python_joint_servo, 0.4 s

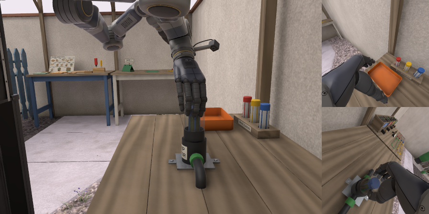R joints -8 82 -99 69 72 -113 156, 456 -3 1004, -1 0 -100, 18 -98 0, 48, tips 15 17 124, 21 80 125, 4 79 125, -12 76 122, -28 79 109. L joints 73 74 -77 125 38 -98 113, 469 318 1145, 43 -21 -88, -43 -90 0, 96, tips 15 12 123, 21 -106 124, 4 -106 125, -13 -107 122, -28 -104 102. Torso joints 686. Base. Camera 371 -661 1156, -1 98 -22, 100 0 -2
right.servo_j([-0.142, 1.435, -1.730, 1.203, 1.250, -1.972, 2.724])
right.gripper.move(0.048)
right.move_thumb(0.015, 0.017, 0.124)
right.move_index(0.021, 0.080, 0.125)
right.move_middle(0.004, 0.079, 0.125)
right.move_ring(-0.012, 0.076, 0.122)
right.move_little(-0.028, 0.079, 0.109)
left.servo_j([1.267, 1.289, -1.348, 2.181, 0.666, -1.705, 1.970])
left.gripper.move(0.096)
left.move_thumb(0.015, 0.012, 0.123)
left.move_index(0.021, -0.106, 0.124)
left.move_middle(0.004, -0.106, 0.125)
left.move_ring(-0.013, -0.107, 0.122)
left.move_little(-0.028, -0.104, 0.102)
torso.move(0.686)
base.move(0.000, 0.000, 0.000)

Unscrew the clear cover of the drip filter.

right.servo_j([-0.116, 1.454, -1.766, 1.290, 1.207, -1.928, 2.639])
right.gripper.move(0.031)
right.move_thumb(0.018, 0.050, 0.115)
right.move_index(0.020, 0.058, 0.121)
right.move_middle(0.005, 0.067, 0.123)
right.move_ring(-0.012, 0.072, 0.122)
right.move_little(-0.028, 0.074, 0.109)
left.servo_j([1.266, 1.287, -1.352, 2.183, 0.661, -1.705, 1.973])
torso.move(0.688)
